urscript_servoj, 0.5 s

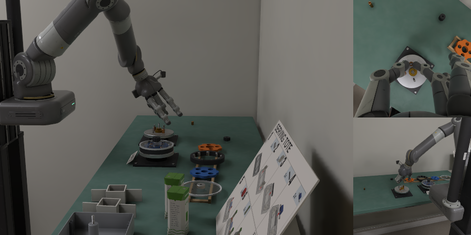R joints 30 46 74 135 93 -53 6, 493 254 112, 44 18 -88, 51 -86 8, 6, tips 0 -18 176, 30 99 175, 0 11 178, -30 98 175. Torso joints 794. Base. Camera 640 -1629 519, -5 97 -22, 100 5 0
servoj([0.5323, 0.8114, 1.2936, 2.3535, 1.6197, -0.9244, 0.1118])
rq_move(245)
set_thumb([0.000, -0.018, 0.176])
set_index([0.030, 0.099, 0.175])
set_middle([0.000, 0.011, 0.178])
set_ring([-0.030, 0.098, 0.175])
set_torso([0.794])
set_base([0.000, 0.000, 0.0000])

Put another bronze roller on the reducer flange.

servoj([0.5545, 0.8640, 1.2665, 2.3546, 1.5402, -0.8845, 0.0230])
rq_move(255)
set_thumb([0.000, -0.010, 0.173])
set_middle([0.000, -0.001, 0.173])
set_base([0.000, 0.000, -0.0003])
